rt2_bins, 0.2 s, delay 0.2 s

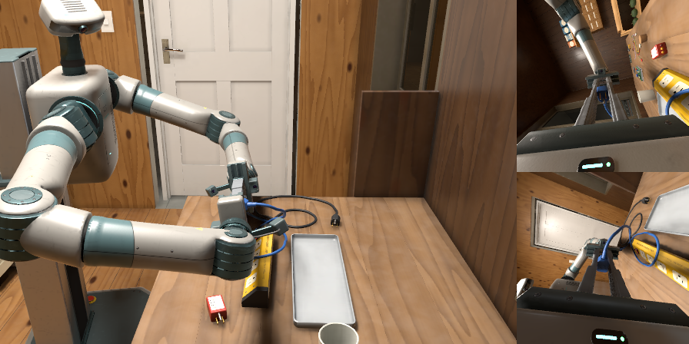R 465 -468 191, 13 97 -18, 11 -20 -97, 26. L 467 -444 186, -13 -97 18, 12 -20 -97, 26. Camera 391 -1361 666, 12 91 -40, 99 -13 -1

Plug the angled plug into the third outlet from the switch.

0 128 128 128 128 128 128 255 128 128 128 128 129 128 173
